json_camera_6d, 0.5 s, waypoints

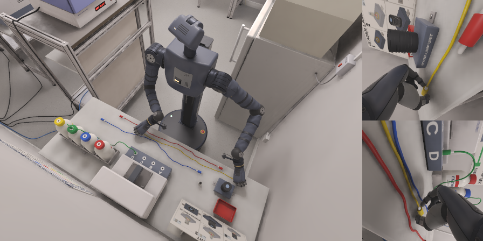R -319 73 1369, -65 6 75, -45 77 -45, 12, tips 15 28 124, 15 66 125, 7 44 74, -10 40 66, -21 39 59. L 399 410 1221, 56 64 53, 45 -77 46, 10, tips 15 -28 124, 16 -62 126, 6 -43 74, -10 -40 66, -21 -39 59. Base. Camera 2060, 5 -48 -87
{"right": {"position": [-0.319, 0.073, 1.369], "rotation": [0.608, 0.635, 0.476, -0.450, 0.770, -0.453], "gripper": 0.012, "thumb": [0.015, 0.028, 0.124], "index": [0.015, 0.066, 0.125], "middle": [0.007, 0.044, 0.074], "ring": [-0.010, 0.040, 0.066], "little": [-0.021, 0.039, 0.059]}, "left": {"position": [0.399, 0.410, 1.221], "rotation": [-0.699, 0.017, 0.715, 0.447, -0.770, 0.455], "gripper": 0.010, "thumb": [0.015, -0.028, 0.124], "index": [0.016, -0.062, 0.126], "middle": [0.006, -0.043, 0.074], "ring": [-0.010, -0.040, 0.066], "little": [-0.021, -0.039, 0.059]}, "base": [0.000, 0.000, 0.000]}

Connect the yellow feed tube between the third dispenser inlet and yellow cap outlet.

{"right": {"position": [-0.319, 0.073, 1.370], "rotation": [0.609, 0.635, 0.474, -0.449, 0.770, -0.454], "gripper": 0.002, "thumb": [0.015, 0.035, 0.124], "index": [0.016, 0.059, 0.125], "middle": [0.006, 0.044, 0.074], "ring": [-0.010, 0.040, 0.065], "little": [-0.021, 0.040, 0.059]}, "left": {"position": [0.400, 0.410, 1.222], "rotation": [-0.699, 0.017, 0.715, 0.447, -0.770, 0.456], "gripper": 0.000, "thumb": [0.015, -0.037, 0.123], "index": [0.017, -0.052, 0.124], "middle": [0.006, -0.044, 0.074], "ring": [-0.010, -0.040, 0.066], "little": [-0.021, -0.039, 0.059]}, "base": [0.000, 0.000, 0.000]}
